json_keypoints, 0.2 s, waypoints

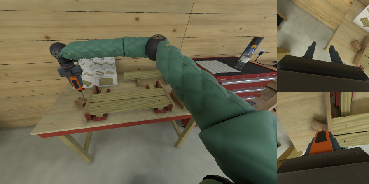R 716 319 198, 1 0 -100, 7 -100 0, 42. L 498 660 303, 51 18 -84, 34 -94 1, 46. Base. Head -9 39. Camera 143 -5 552, 76 -12 -63, -16 -99 1
{"right": {"points": [714.1, 318.2, 317.7, 713.6, 349.5, 197.8, 718.1, 287.8, 197.7]}, "left": {"points": [436.7, 639.0, 404.3, 509.0, 629.4, 303.5, 486.9, 691.4, 303.2]}, "base": [0.0, 0.0, 0.000], "head": [-0.156, 0.681]}

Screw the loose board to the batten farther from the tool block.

{"right": {"points": [714.6, 318.7, 314.6, 714.3, 344.9, 194.6, 718.1, 292.9, 194.6]}, "left": {"points": [437.8, 639.3, 403.7, 510.1, 629.7, 302.9, 488.0, 691.6, 302.6]}, "base": [0.1, 0.1, 0.000], "head": [-0.152, 0.682]}
